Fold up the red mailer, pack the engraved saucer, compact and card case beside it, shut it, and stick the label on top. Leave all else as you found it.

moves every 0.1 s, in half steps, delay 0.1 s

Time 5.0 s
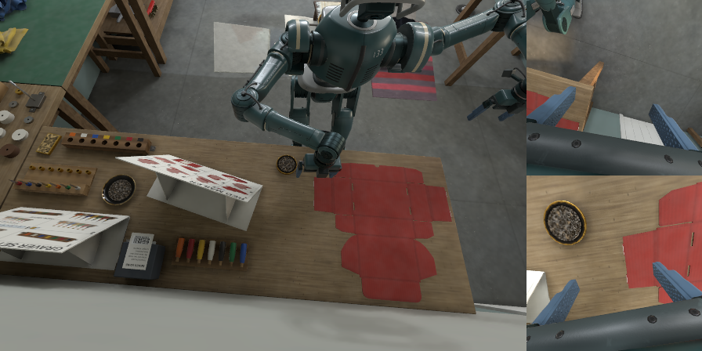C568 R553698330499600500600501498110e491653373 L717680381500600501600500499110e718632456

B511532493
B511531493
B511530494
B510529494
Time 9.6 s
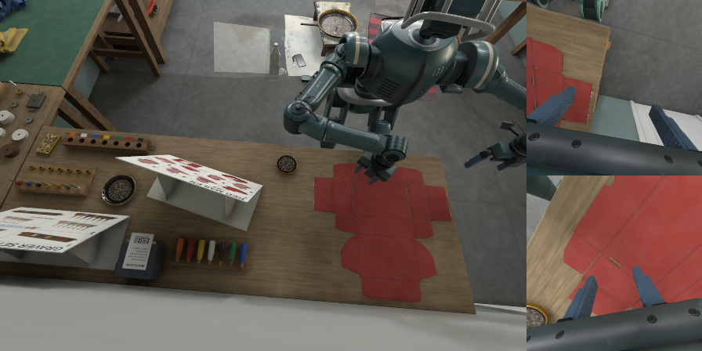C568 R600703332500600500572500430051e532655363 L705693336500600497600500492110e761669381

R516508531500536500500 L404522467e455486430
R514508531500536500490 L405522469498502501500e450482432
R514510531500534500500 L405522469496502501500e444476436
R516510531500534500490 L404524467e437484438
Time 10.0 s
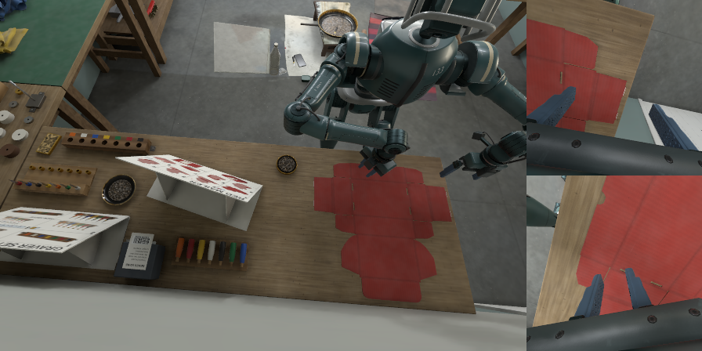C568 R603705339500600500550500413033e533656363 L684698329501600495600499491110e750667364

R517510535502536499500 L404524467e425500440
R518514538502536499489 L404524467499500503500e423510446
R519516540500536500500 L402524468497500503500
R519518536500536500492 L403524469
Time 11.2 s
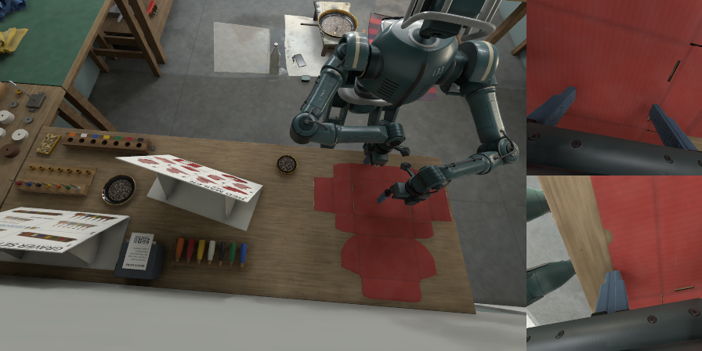C568 R614722354500600501491501400000e539665359 L636722311500600491600499492110e705673341

R500520500 L500526500e505508503
R500518500 L502528499e505506503
R499516498500500500500 L502530499
L502532499503500501500
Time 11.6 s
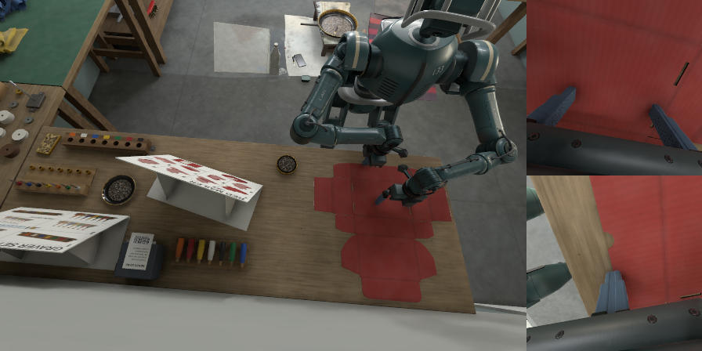C568 R615725355500600499492499400000e540668359 L636725310500600490600499491110e705675342

hold
hold
R500514506 L502536499
R500512513 L502540499
R502508520 L502542499
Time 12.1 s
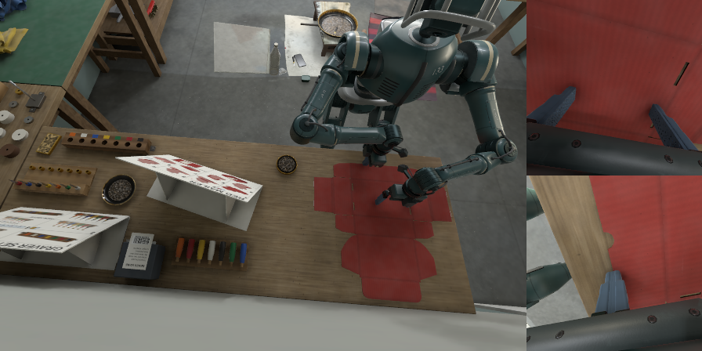C568 R615725355500600498491498400000e540668359 L636725310500600490600499491110e705675342

R501506525
hold
hold
R500500492
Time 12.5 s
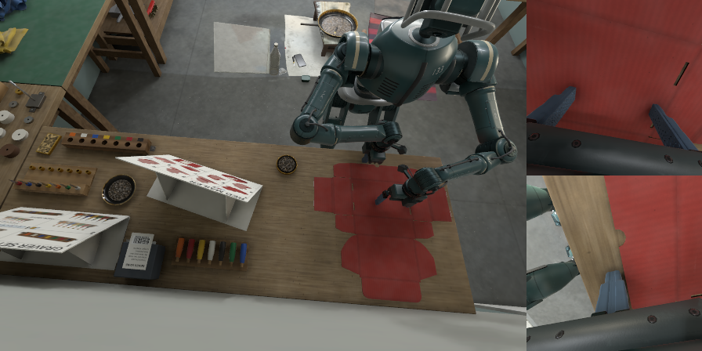C568 R615726358500600499492499400000e540668359 L636725310500600491600499491110e705675342

R500500485
R499500484
R498500486
R498502488
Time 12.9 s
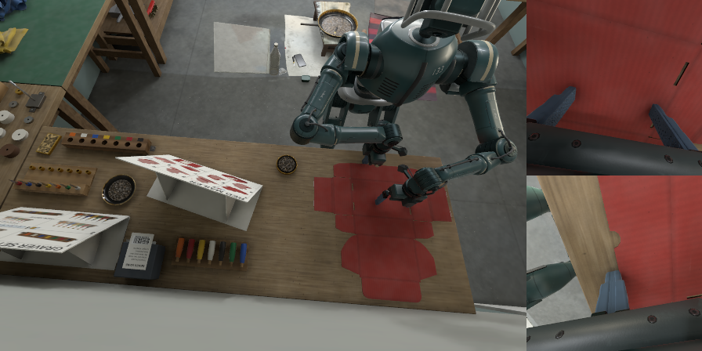C568 R615725357500600500492500400000e540668359 L636725310500600491600499491110e705675342

hold
hold
R499492490496502501500
R499484490494502500500
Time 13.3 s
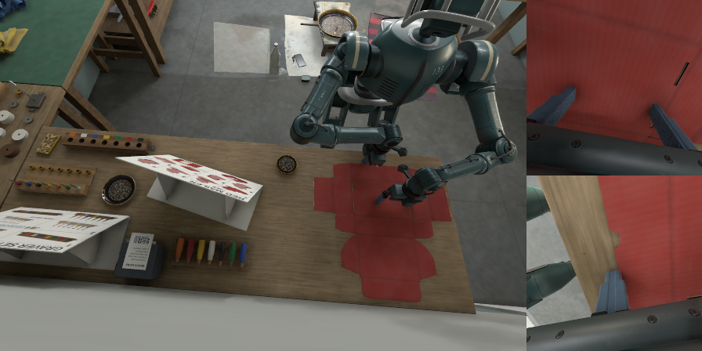C568 R615725357500600501492501400000e540668359 L636725310500600490600499492110e705675342

R498474486485500500500
R498468482477500501500
R496462474470498497500
R498456465469496489500e478468511
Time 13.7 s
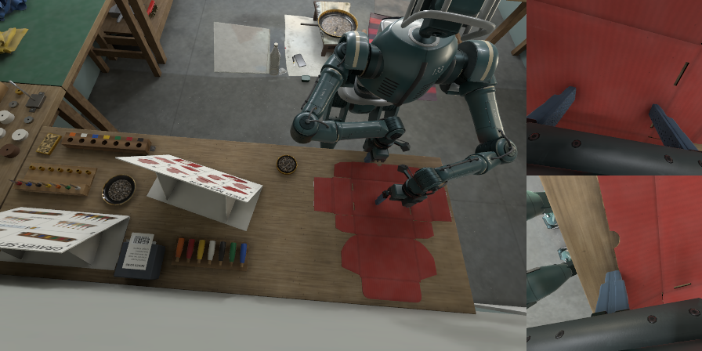C568 R615719355500599489492489401000e540665359 L636725310500600490600499492110e705675342

R498460454474490485500
R499468444480480483500
R501478437486474483500
R505492436489470485500
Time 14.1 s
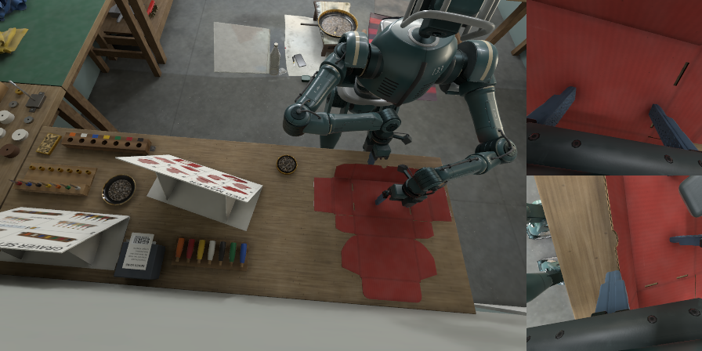C568 R614711347514595474500473404000e533660363 L636725310500600490600499492110e705675342

R501504441488468489500
R497510444489466491500
R495518449487466493500
R494524454488468495500
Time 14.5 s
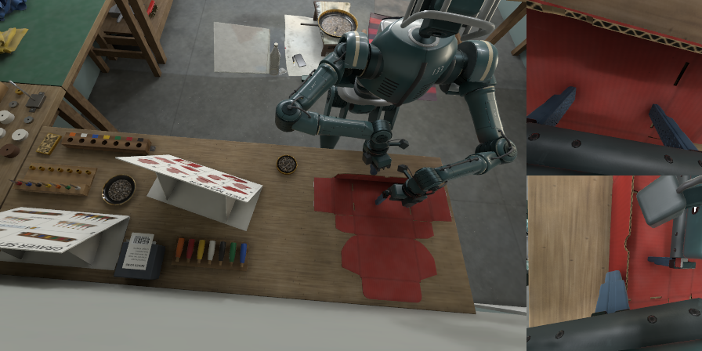C568 R614711336528592472521465409000e526662368 L636725310500600490600499492110e705675342

R494526460489470499500
R494526466490476503500
R495520478495486504500
hold
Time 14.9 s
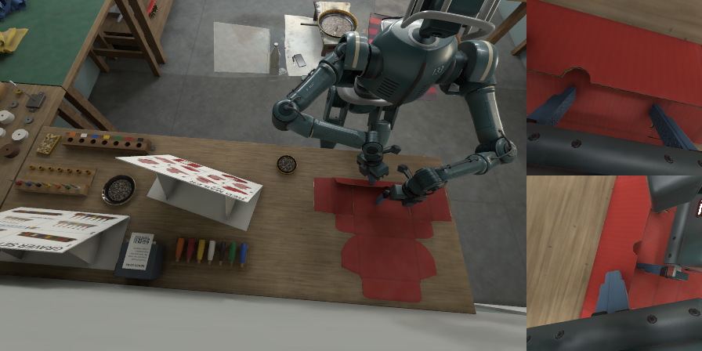C568 R613715329534589471539458418000e524664371 L636725310500600490600499492110e705675342

hold
hold
R493496513499488509500
R486486529497474518500
R482486537498468520500
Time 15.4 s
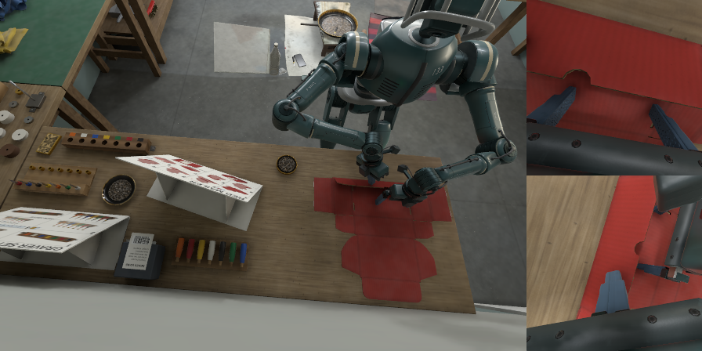C568 R613715330533590471544459420000e524664371 L636725310500600490600499492110e705675342

R483490539497468518500
R482496543499468517500e492478507
R479504548499466517500e489480512 Le504518505
R479506548498466515500
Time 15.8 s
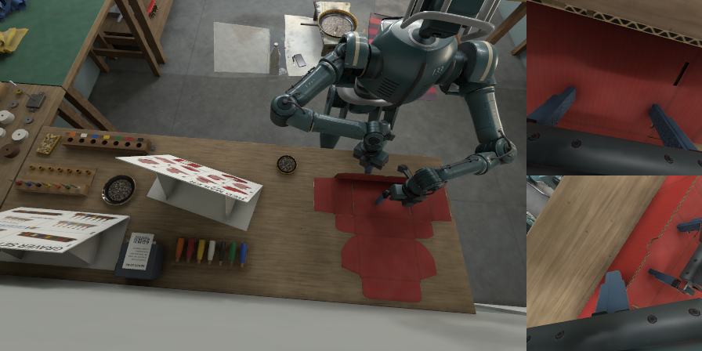C568 R609712340527593477567464435000e522659373 L636725310500600490600499492110e705676341

R479508548500466515500
R472514538502466514500
R463514524502466514500
R454514512500466513500
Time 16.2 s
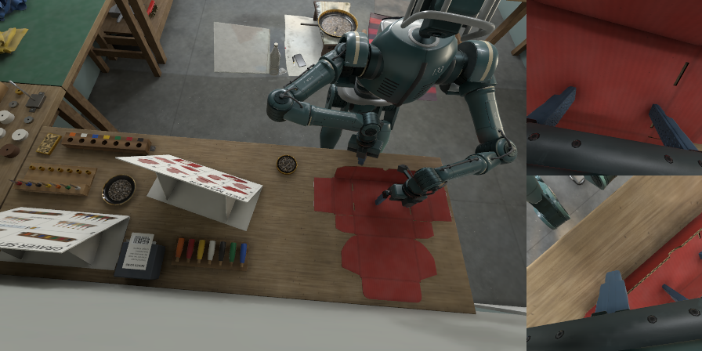C568 R604713351522596482585473456000e519657376 L636725310500600490600499492110e705675342

R448516501502466512500
R444520496502466512500
R445520490502468512500
R458516473501478510500
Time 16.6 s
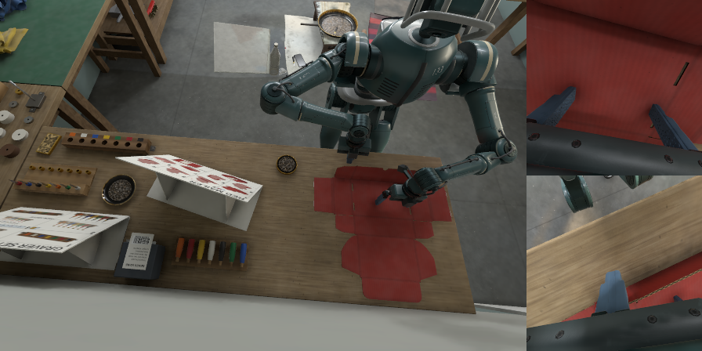C568 R593716353516598488596481480000e513657384 L636725310500600490600499492110e705675342

R474514449502486506500
R488510426
R502504413e527494458
R529502418
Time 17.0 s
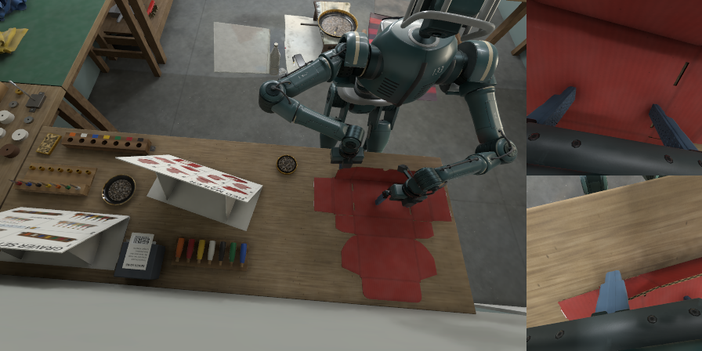C568 R586719343513599491599486492000e513658384 L636725310500600490600499492110e705675342

R556502430
R576502455
R583502483
R574502510
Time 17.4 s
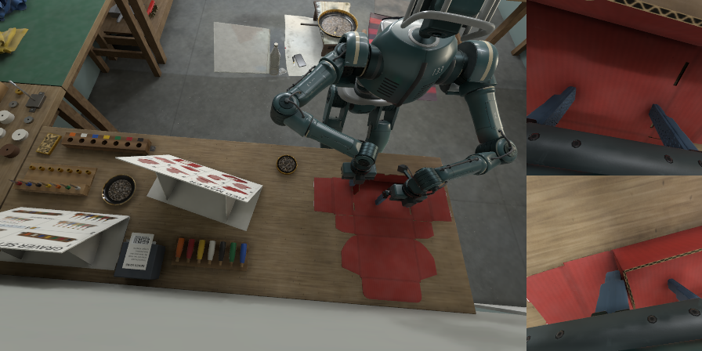C568 R596719329513599491599486492000e524657370 L636725310500600490600499492110e705675342

R555504529
R529504520
R510504505
hold
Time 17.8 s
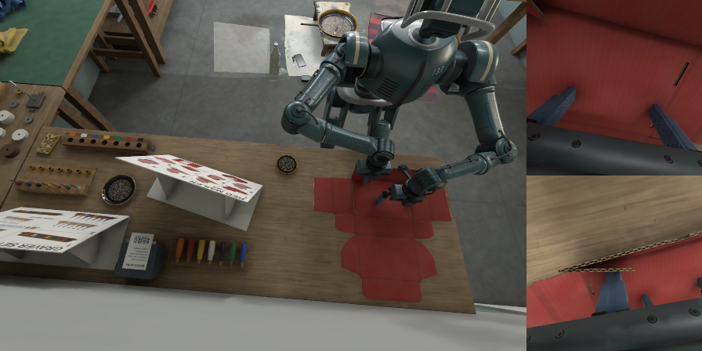C568 R609719333513599490599487492000e532658364 L636725310500600490600499492110e705675342

hold
hold
hold
hold
R500504494
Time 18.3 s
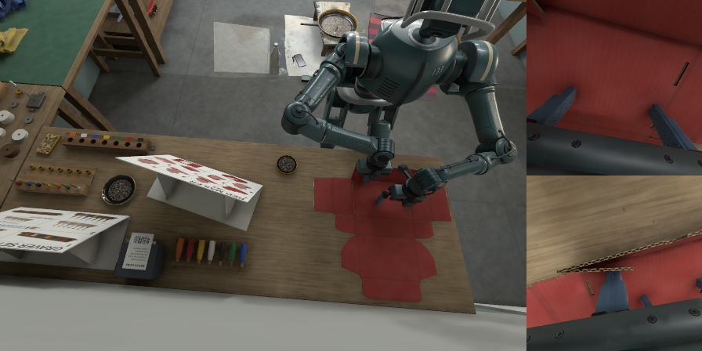C568 R609719333513599490599486492000e532658364 L636725310500600490600499492110e705675342

hold
hold
R463504476
R424504457
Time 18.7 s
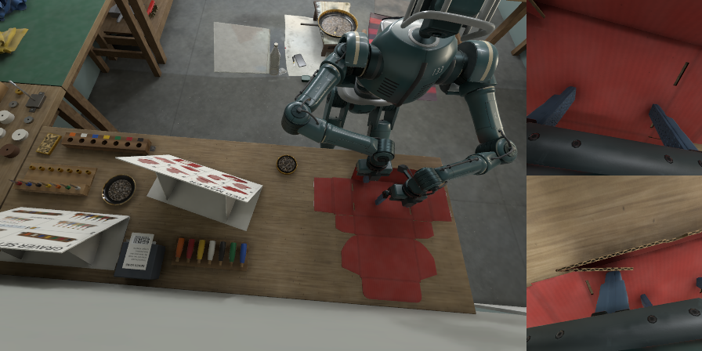C568 R608719333513599490599486492000e532658364 L636725310500600490600499492110e705675342

R409500457503500503500
R413498462504500507518e469484528
R435498447504500505500
R458502425505500503538
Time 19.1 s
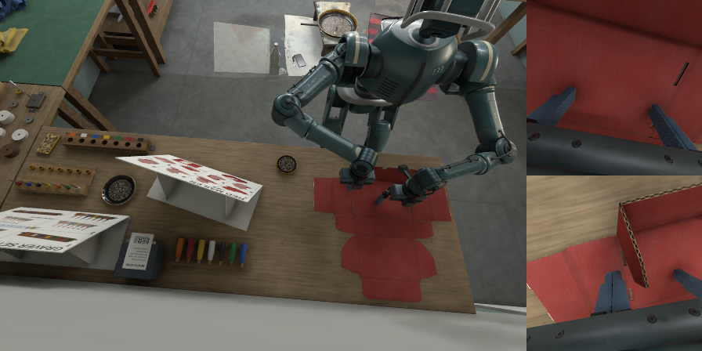C568 R589718324510599492599489492004e524657371 L636725310500600490600499492110e705675342

R474504410505498503500
R479506404505498503538
R482510403505500503500
R486514406505500503500
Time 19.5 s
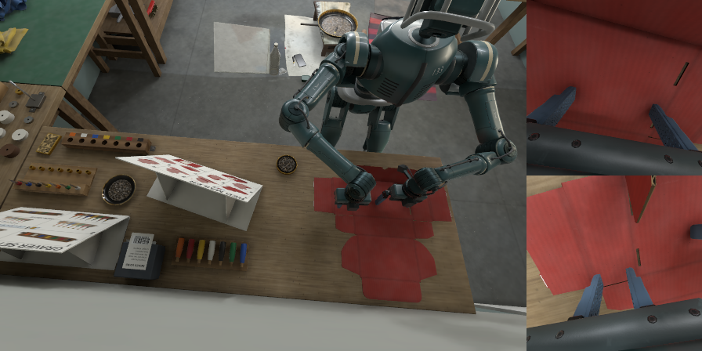C568 R583719305509600496599491492040e530657365 L636725310500600490600499492110e705675342

R487524418
R490534434503500501500
R494532460
R502522485
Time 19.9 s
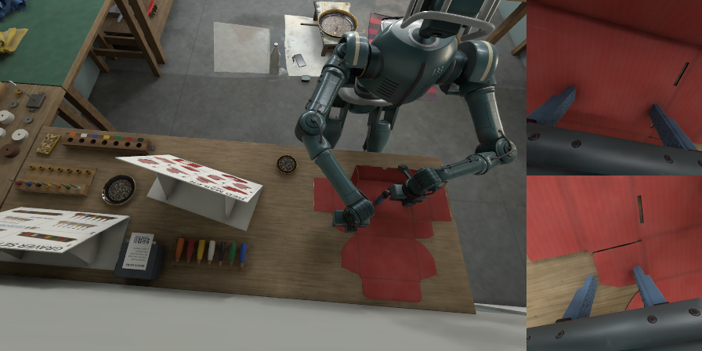C568 R581723289509600500599491492055e543660357 L636725310500600490600499492110e705675342

R507514496
R513508496
R519508494
R519508494
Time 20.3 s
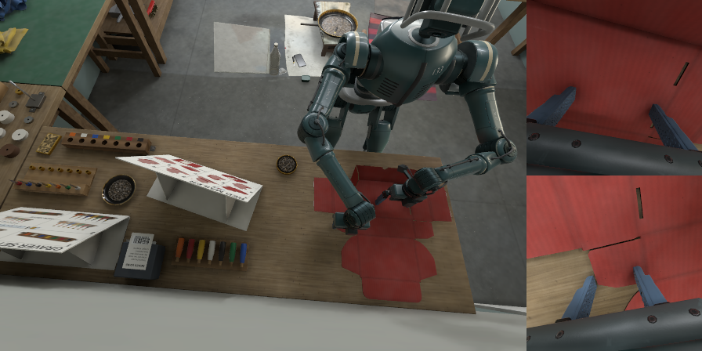C568 R582725288507600499599493492056e545661355 L636725310500600490600499492110e705675342

hold
hold
R511500496
R510492497
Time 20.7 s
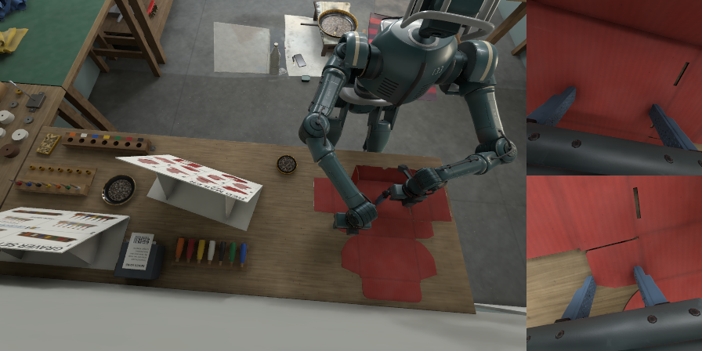C568 R582725288506600499599494492057e546661355 L636725310500600490600499492110e705675342

R511480496500500494500
R513470496501500489496
R522460495500498487500
R532454494498498488500
